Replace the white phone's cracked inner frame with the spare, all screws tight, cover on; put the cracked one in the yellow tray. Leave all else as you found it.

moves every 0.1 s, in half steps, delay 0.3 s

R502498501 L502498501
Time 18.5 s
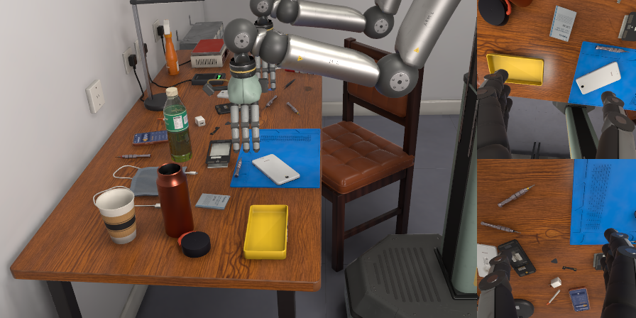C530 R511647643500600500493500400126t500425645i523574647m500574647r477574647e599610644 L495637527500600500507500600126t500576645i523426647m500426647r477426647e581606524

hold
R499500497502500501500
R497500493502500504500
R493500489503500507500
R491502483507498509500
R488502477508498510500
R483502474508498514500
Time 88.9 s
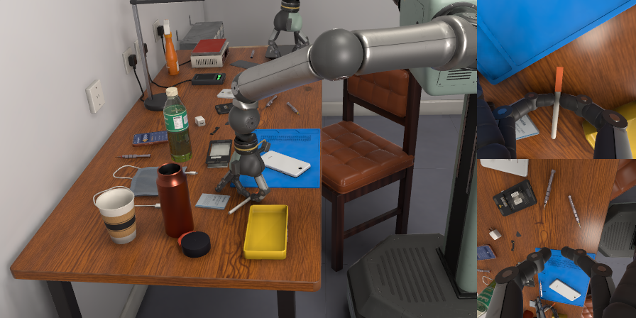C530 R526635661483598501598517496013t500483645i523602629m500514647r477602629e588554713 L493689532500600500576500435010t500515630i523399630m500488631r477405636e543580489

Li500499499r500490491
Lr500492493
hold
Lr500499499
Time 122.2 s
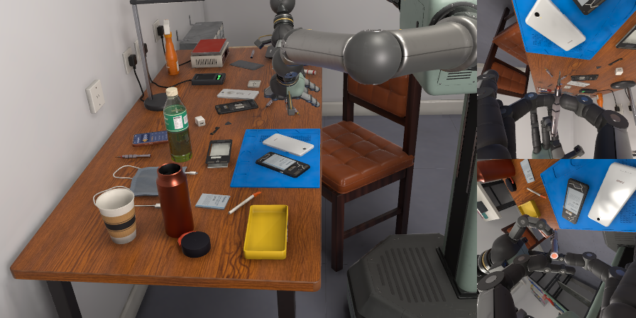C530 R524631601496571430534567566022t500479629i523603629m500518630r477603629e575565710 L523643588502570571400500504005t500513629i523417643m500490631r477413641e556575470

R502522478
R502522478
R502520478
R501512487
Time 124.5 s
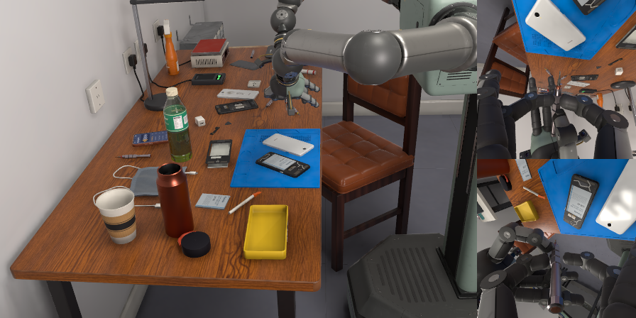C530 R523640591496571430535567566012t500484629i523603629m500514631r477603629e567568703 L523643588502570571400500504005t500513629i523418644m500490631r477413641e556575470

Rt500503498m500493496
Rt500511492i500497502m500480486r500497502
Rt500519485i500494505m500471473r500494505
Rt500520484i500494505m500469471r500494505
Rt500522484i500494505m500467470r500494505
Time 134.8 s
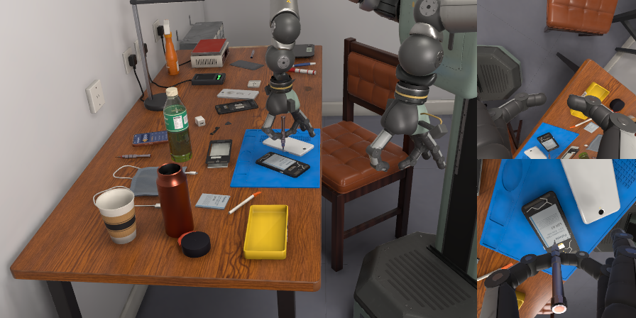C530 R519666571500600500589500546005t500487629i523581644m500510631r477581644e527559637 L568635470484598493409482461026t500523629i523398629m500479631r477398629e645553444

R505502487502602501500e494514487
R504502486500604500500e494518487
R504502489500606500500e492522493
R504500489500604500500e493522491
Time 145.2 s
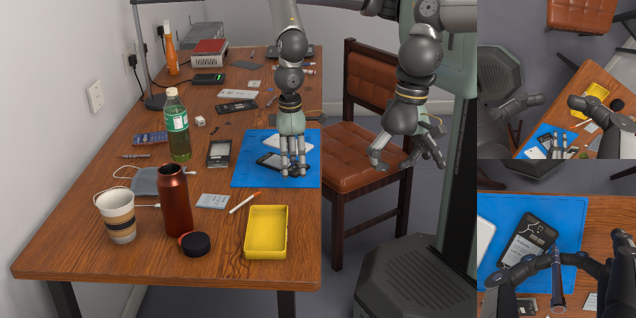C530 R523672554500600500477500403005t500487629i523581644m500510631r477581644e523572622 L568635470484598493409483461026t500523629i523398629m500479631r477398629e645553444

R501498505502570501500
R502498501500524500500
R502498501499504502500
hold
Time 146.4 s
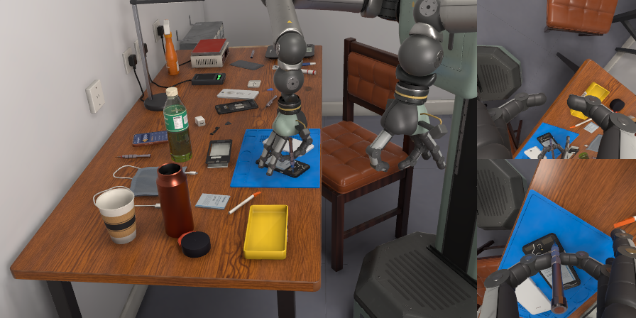C530 R523673555500600500411499455005t500487629i523581644m500510631r477581644e522576624 L568635470484598493409482461026t500523629i523398629m500479631r477398629e645553444

R503502499500380500500e505478487
R504502500500380500500
R504502500500380500500
R504502500500380500500e509474485
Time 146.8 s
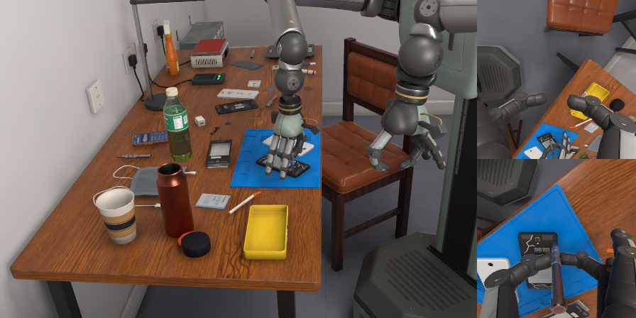C530 R523674554499600500460500409005t500487629i523581644m500510631r477581644e524572621 L568635470484598493409482461026t500523629i523398629m500479631r477398629e645553444

R505502503500380500500
R505502503500380500500
R504502505498380499500e510476487
R504502505499380497500
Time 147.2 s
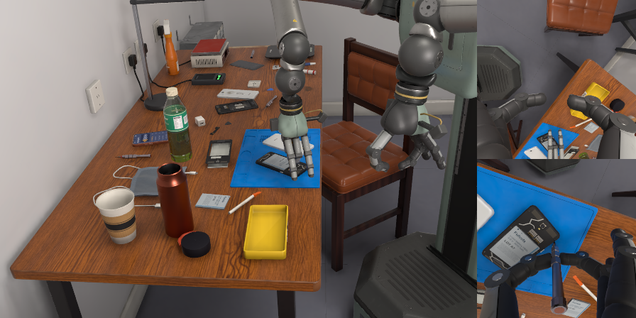C530 R524674554499600500546500411005t500487629i523581644m500510631r477581644e525566619 L568635470484598493409483461026t500523629i523398629m500479631r477398629e645553444

R504502505500380500500
R503502507500380500500e514474485
R503502507500380500500
R501502505500382500500
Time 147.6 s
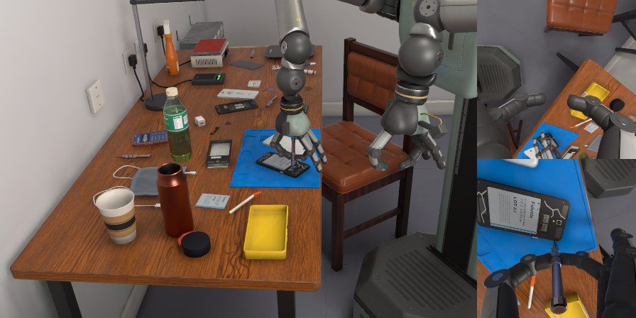C530 R524674554500600500598500480005t500487629i523581644m500510631r477581644e527560617 L568635470484598493409482461026t500523629i523398629m500479631r477398629e645553444

R501502505498386499500e505490491
R500502507499388497500
R499502506500386500500e499502497
R500502504500386500500
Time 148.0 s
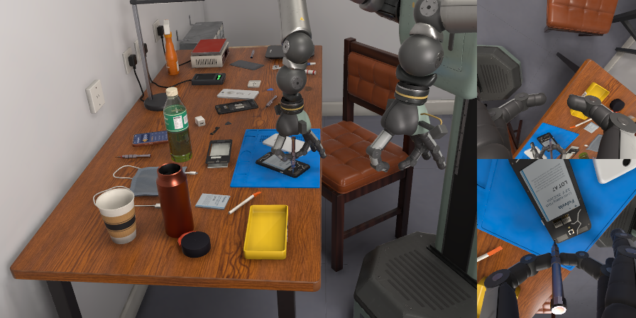C530 R524674555500600500578501563005t500487629i523581644m500510631r477581644e530555615 L568635470484598493409482461026t500523629i523398629m500479631r477398629e645553444

R500502504500384500500e498504499
R498502503500384500500
R498502503500388500500e497506501
R498502503500386500500e497510498
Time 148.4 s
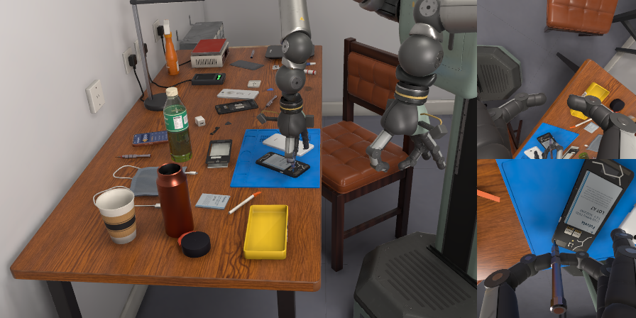C530 R524674555500600500504500600005t500487629i523581644m500510631r477581644e530554614 L568635470484598493409483461026t500523629i523398629m500479631r477398629e645553444

R498502503500388500500e496510500
R497502501500384500500
R497502501501382498500
R500502500501406498500
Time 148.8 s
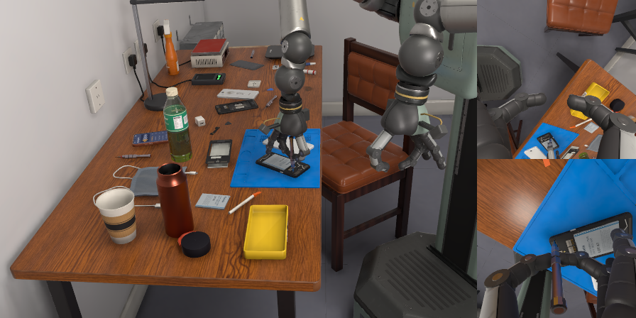C530 R523674555500600500428500569005t500487629i523581644m500510631r477581644e530555615 L568635470484598493409482461026t500523629i523398629m500479631r477398629e645553444

R502502501500456500500
hold
R501502503500498500500
hold
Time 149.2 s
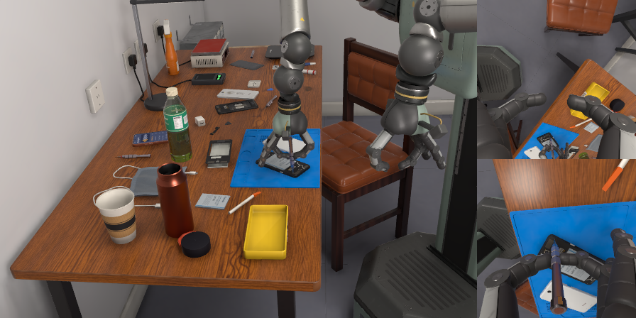C530 R523674555500600501400500504005t500487629i523581644m500510631r477581644e532552612 L568635470484598493409482461026t500523629i523398629m500479631r477398629e645553444

R502502504
R502498504
R501488503
R501486503498528499500e489516519
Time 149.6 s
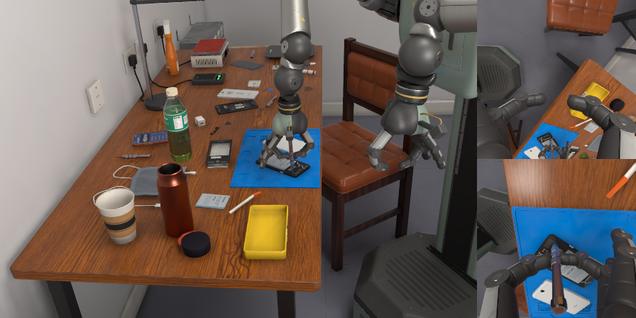C530 R523674555500600501400500502005t500487629i523581644m500510631r477581644e532552612 L568635470484598493409482461026t500523629i523398629m500479631r477398629e645553444

R503490502500574500500e469548537
R504498505500606500500e468558534
R501500505500618500500
R502500504500618500500
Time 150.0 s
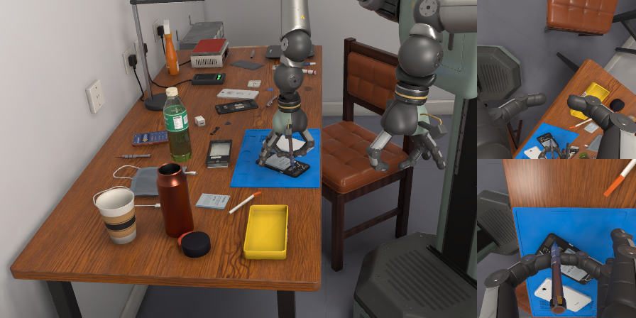C530 R523672555500600500404500527005t500487629i523581644m500510631r477581644e530556616 L568635470484598493409482461026t500523629i523398629m500479631r477398629e645553444

R504498500502620501500
R506498501502618501500
R504498500500618500500
R504498500499620502500e493522503
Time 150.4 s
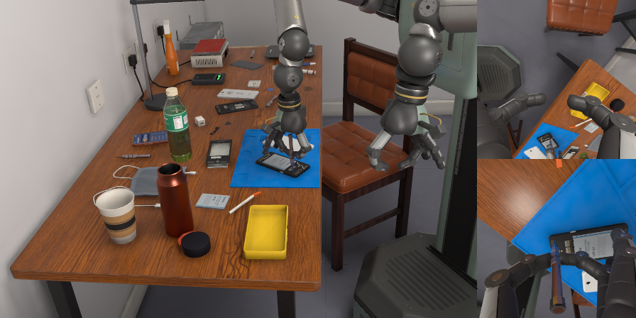C530 R523672556501600500450500587005t500487629i523581644m500510631r477581644e526564621 L568635470484598493409483461026t500523629i523398629m500479631r477398629e645553444

R504500500502620501500e497510498
R503500499500618500500
R504500498500618500500
R501498498500618500500e496522500
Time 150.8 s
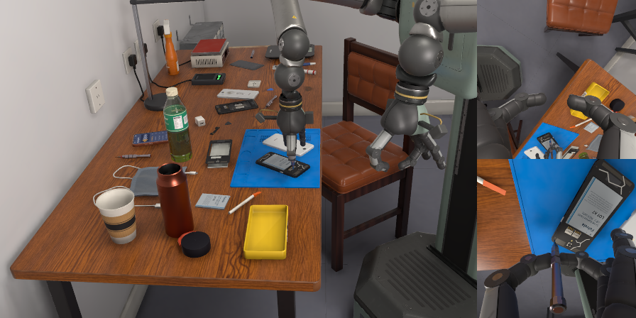C530 R524672555500600500536500593005t500487629i523581644m500510631r477581644e524568622 L568635470484598493409482461026t500523629i523398629m500479631r477398629e645553444

R501498498500618500500e499512495
R500498500500620500500e501500494
R501498498500618500500
R500498500502618501500e499506495
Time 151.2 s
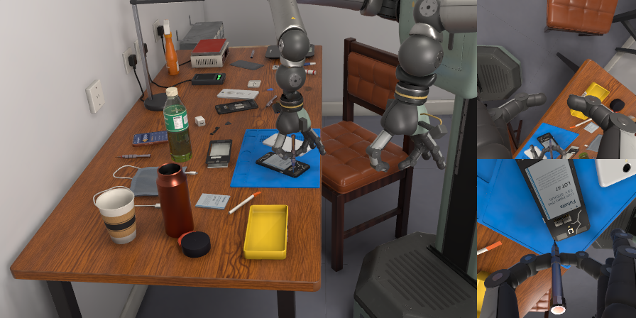C530 R524672554500600499598500519005t500487629i523581644m500510631r477581644e523572623 L568635470484598493409483461026t500523629i523398629m500479631r477398629e645553444

R497500501500618500500e502494492
R497498501500620500500e502492497
R499498502500620500500
R498498503500618500500e500500496
